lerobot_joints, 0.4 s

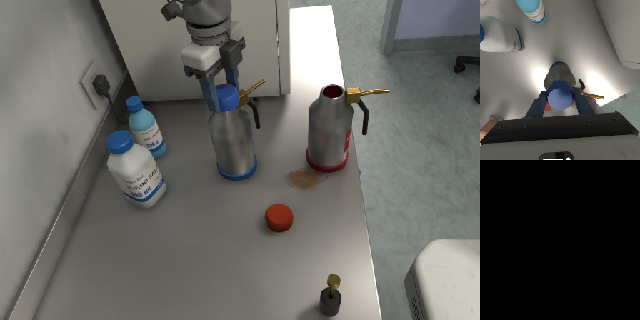R joints -60 34 75 0 71 0, 371 531 204, 0 -1 -100, 87 -50 0, 52. Torso joints 510. Camera -150 416 622, 65 13 -75, 6 -99 -12
{"j1.pos": -59.7, "j2.pos": 34.1, "j3.pos": 74.8, "j4.pos": -0.3, "j5.pos": 71.4, "j6.pos": -0.1, "grip.pos": 47, "t1.pos": 509.7}

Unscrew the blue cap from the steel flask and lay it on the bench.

{"j1.pos": -59.6, "j2.pos": 34.7, "j3.pos": 74.9, "j4.pos": 0.2, "j5.pos": 71.4, "j6.pos": -53.5, "grip.pos": 38, "t1.pos": 509.1}
